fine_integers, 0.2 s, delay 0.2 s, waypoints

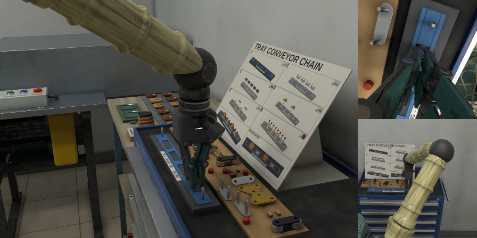R 715 -246 1007, 0 -1 -100, -99 -12 0, 5. Camera 568 -935 1400, 15 92 -35, 99 -17 -1
71523,-24577,100744,23484,-20773,64,485

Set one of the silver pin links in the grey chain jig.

71556,-24503,100427,23494,-20779,72,0
